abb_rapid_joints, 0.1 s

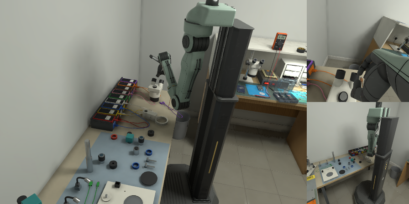R joints 71 3 128 -21 -94 53, 192 -477 986, 24 -19 -95, -59 -81 1, 5, tips 22 39 129, 24 74 131, 8 52 89, -13 48 80. Torso joints 693. Base. Camera 406 1177 1745, -9 -85 -52, -100 7 6
MoveAbsJ [70.7,2.8,127.8,-21.3,-93.9,52.8], vmax, fine, tool0;
g_MoveTo 4.7;
Set_thumb [22.4,39.3,128.9];
Set_index [24.0,74.0,130.5];
Set_middle [8.2,52.1,89.2];
Set_ring [-13.4,48.4,79.7];
Set_torso [693.5];
Set_base [0.0,0.0,0.0];

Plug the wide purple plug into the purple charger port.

MoveAbsJ [71.2,-4.4,134.3,-23.2,-93.9,57.4], vmax, fine, tool0;
g_MoveTo 4.6;
Set_thumb [22.4,38.7,129.0];
Set_index [23.9,74.1,130.3];
Set_middle [8.2,52.2,89.4];
Set_ring [-13.4,48.4,79.8];
